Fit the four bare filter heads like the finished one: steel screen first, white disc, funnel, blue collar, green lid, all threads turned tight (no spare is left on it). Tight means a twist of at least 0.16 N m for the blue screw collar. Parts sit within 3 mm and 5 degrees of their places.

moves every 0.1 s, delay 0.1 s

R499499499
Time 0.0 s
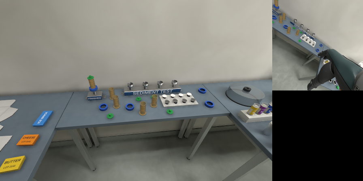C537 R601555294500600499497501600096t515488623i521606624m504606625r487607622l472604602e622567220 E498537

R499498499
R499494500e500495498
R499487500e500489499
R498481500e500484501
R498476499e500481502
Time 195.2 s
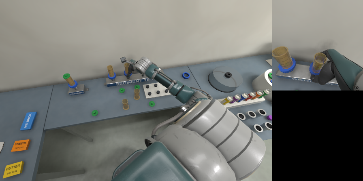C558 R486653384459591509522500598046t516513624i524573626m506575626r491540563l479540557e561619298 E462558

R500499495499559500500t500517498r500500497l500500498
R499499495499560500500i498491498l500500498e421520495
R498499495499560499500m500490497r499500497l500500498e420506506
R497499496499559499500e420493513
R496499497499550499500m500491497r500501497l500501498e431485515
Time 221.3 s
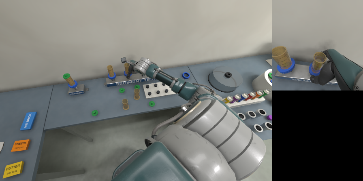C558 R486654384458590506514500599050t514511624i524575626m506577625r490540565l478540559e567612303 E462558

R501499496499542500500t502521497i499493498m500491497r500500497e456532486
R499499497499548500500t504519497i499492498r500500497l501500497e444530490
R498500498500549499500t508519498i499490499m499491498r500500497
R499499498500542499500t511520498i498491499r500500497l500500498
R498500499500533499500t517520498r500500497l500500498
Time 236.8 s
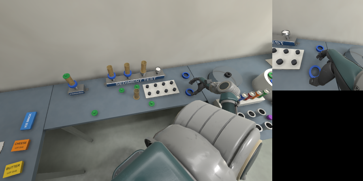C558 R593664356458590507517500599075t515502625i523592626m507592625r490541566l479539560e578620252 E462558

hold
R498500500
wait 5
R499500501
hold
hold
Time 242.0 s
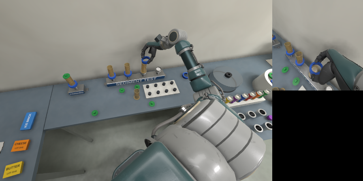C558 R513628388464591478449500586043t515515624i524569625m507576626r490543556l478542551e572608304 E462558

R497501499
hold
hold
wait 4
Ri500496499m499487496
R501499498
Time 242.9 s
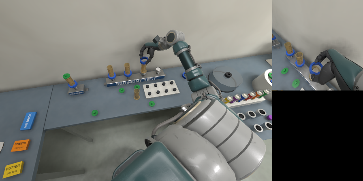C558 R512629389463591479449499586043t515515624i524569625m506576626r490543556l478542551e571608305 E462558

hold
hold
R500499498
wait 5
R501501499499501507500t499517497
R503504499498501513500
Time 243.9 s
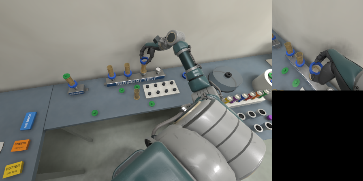C558 R512629388463590479449499586043t515515624i524569625m506576626r490543556l478542551e571609304 E462558

R504506499497501517500
R503505499498501517500
R502506499499501513500
R501507498499501508500
R501506499
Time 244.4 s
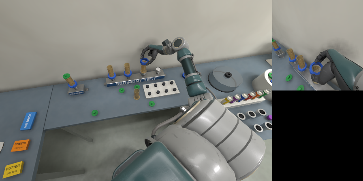C558 R513632389440577477452489587043t514515624i524569625m506576626r490543556l478542551e567615300 E462558

R500505498
hold
R499501498
R498500498
R497500497
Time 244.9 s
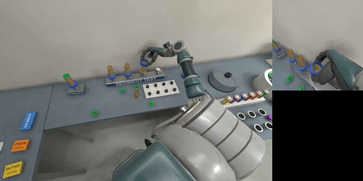C558 R513634388439575476453489587043t514515624i524569625m506576626r490543556l478542551e566615299 E462558

R497500497501499499500m501486495
R499502498
R500503499502500497500
R500504499503500496500
R500502498502500496500
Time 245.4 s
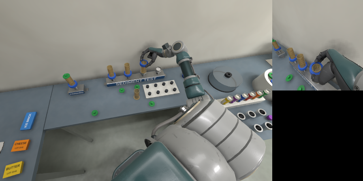C558 R512635388441578478452488587043t514514624i524568625m507576625r490543556l478542551e566616299 E462558

R500500498
hold
hold
R499502499501500499500t501518498i499497500m499487496
R499506499501500497500
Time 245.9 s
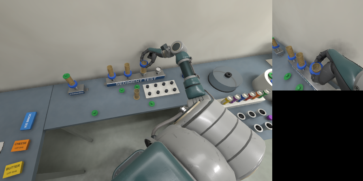C558 R512636388444580479451489587043t514514624i524568625m507576625r490543556l478542551e567615299 E462558

R499512498500500496500
R499517498500500497500
R499520499t501512499i499499500m500490497
R500520499
R500515499
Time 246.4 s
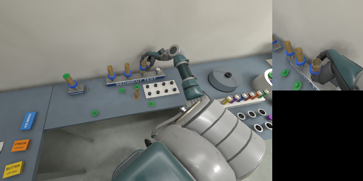C558 R512645388447582479451491586043t515514625i523568625m506576625r490543556l478542551e565617298 E462558

R499509498t500514498m500489497
R499503498t500515497i500498499
R500501498t500517497i500497499m500488496
Rt500518497m500487496
hold
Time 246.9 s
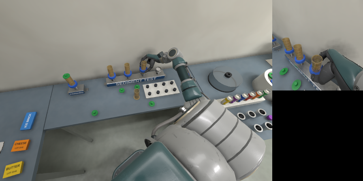C558 R512648388447582479451491586043t515515624i524568625m506576625r490543556l478542551e564617298 E462558

hold
R500501499
R500503500501500501500
R500505500501500502500
R500504499
R500503499
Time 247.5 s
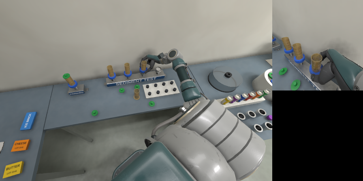C558 R512650388445581479451489586043t515515624i524568625m506576625r490543556l478542551e564618297 E462558

R500502499
R500501498
R500501498
R500501498t499517497
R500502498
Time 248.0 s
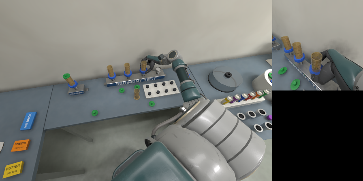C558 R512651388445581479451489586043t515515624i524568625m506576625r490543556l478542551e563618297 E462558

R500502497500503500500
R500501497500507500500
R500500497500512500500
R501500497500516500500
R501500496500519500500e496513476
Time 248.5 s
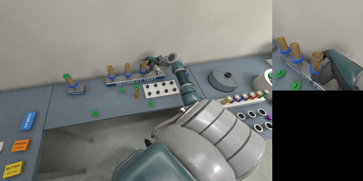C558 R512652388443581488465489593043t514515624i524569625m506576625r490543556l478542551e564621291 E462558

R501500496500519500500
R500500497500516500500
R500500497500511500500
R501500498500507500500
R501500498500504500500
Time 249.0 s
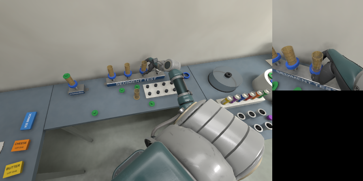C558 R513652388442581502489489599043t514515624i524569625m506577625r490543556l478542551e561626283 E462558

hold
hold
hold
R500500499500493500500
R499500500500486500500
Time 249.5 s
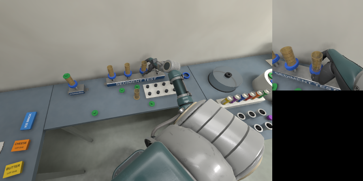C558 R513652388441581502487489599043t515515624i524569625m506577625r490543556l478542551e561626283 E462558

R499499500500482500500
R499499500500481500500
R498499500501480500500
R498499499501480500500
R498499499500481500500
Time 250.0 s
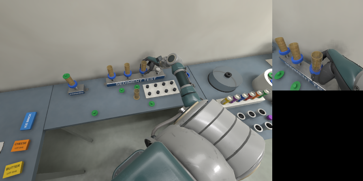C558 R512652388444581482455489589042t515515624i524569625m506577625r490543556l478542551e564619295 E462558

R498498499500482500500
R498496499500488500500
R499494498500496500500
R500491497500504500500
R500490498501508500500
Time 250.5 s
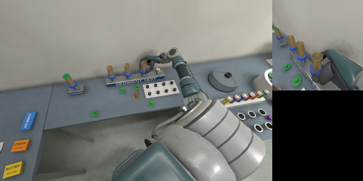C558 R512650387447581473443489581042t513515624i524569625m506577625r490543556l478542551e563616300 E462558

R501492498501508500500
R501495499500507500500
R500497499500505500500
hold
Rt502516498m500485495
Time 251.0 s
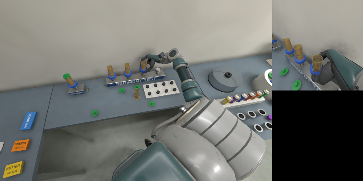C558 R512648388445581479451489586042t514515624i524569625m506577625r490543556l478542551e565618297 E462558

hold
hold
hold
R500501499
R500503500
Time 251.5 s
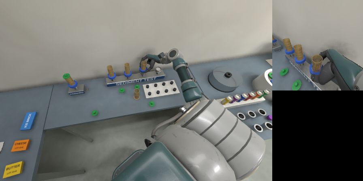C558 R512648388445581480451489586043t515514624i524568625m506576625r490543556l478542551e565618297 E462558

R500504500500500499500
R500504500
R500503499
R500502498
R500501498
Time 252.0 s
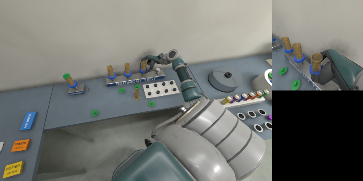C558 R512650388446581479451489586043t515514624i524568625m506576625r490543556l478542551e564618297 E462558

R500501498
R500501498
R500502498
R500502498500503500500
R500501497500507500500
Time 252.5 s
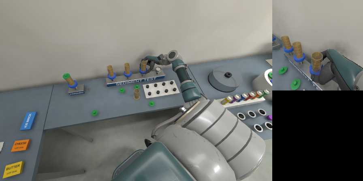C558 R512652388446581480452489587042t515514624i524568625m506576625r490543556l478542551e564618296 E462558

R500500496500512500500
R500500496500516500500
R500499496500519500500t499517497m500487496
R500499496500519500500
R500499496500516500500
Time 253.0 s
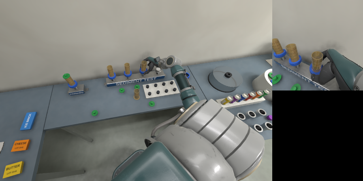C558 R512652388442582496478489597042t514515624i524569625m507577625r490543556l478542551e564623286 E462558

R500499497500511500500
R500499498500507500500t501515498i499496499
R500499498500504500500
hold
hold
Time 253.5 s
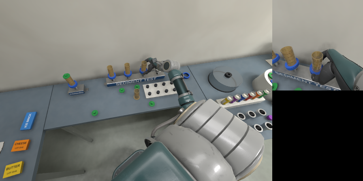C558 R512652388442581503490489599042t514516624i524569625m507577625r490543556l478542551e563625282 E462558

hold
R500499499501493500500
R500499499501486500500
R499499500500483500500
R498499500500481500500
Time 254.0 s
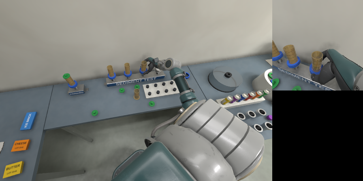C558 R512652388442581494475489596042t515515624i524569625m507577625r490543556l478542551e565622287 E462558

R498498499500480500500
R498498499500480500500
R498498499500481500500
R498497498501482500500
R498496498501488500500
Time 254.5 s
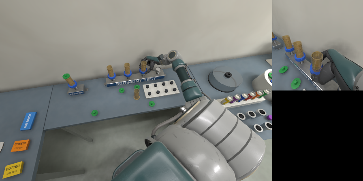C558 R512652387448581475444489582042t514515624i524569625m507577625r490543556l478542551e565616300 E462558

R499494498500496500500
R499492497500504500500
R501491498500508500500
R501493498500508500500
R501494499500507500500
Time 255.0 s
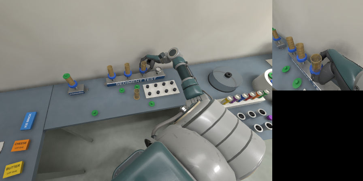C558 R512648387447581477447489584043t515515624i524569625m507576625r490543556l478542551e566616299 E462558

R500497499500505500500
hold
hold
hold
hold
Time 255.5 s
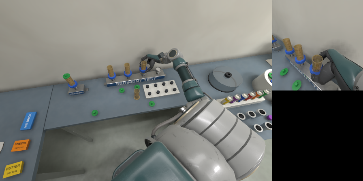C558 R512648388446581479451489587043t515515624i524569625m507576625r490543556l478542551e567616297 E462558

R500501499499500501500
R501504500498500503500
R501506501498500503500
R500505500498500503500
R500503499
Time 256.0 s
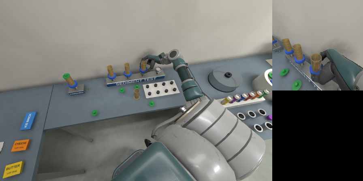C558 R512650388442578477451490587043t515515624i524569625m507576625r490543556l478542551e565617298 E462558

R500502499
R500501498
R500501498
R500501498
R500502498
